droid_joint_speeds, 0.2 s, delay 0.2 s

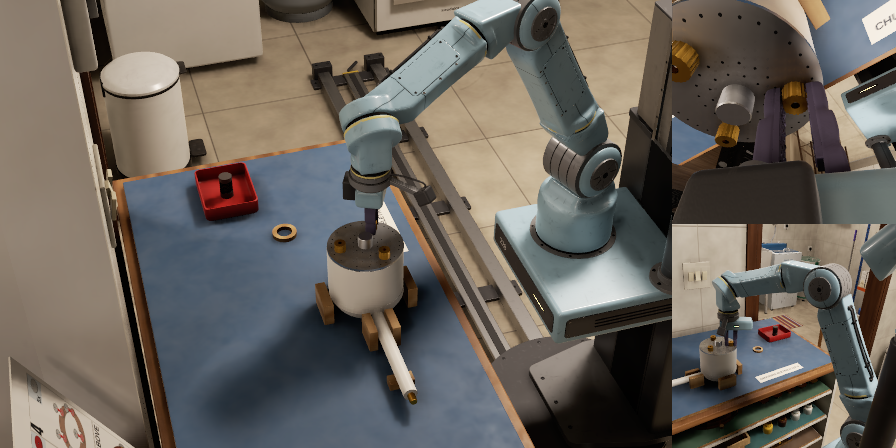R joints -18 21 5 89 -26 82 25, 526 186 1034, 0 0 -100, -42 -91 0, 15. Torso joints 427. Camera 911 1550 2172, -18 -76 -62, -97 26 -3

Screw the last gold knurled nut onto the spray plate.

[-0.11, 0.01, -0.20, 0.00, 0.12, 0.00, 1.90, 0.99, 0.002]
